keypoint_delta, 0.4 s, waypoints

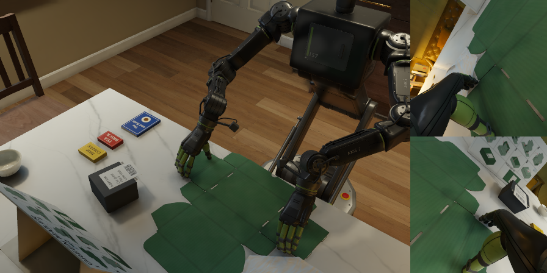R -21 948 991, 2 100 2, -69 2 -72, 96, tips 15 -12 123, 21 106 124, 3 109 125, -13 107 122, -28 104 102. L 262 949 706, 20 97 -14, 70 -4 71, 96, tips 15 12 123, 21 -107 123, 3 -107 125, -13 -107 122, -28 -104 102. Base. Camera 1713, 0 64 77, 100 -1 0

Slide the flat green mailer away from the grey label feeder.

R500502518500498502502500500t500500500m500497501 L494503520501498503501501503t500500500i501502501m501501500 B500500500
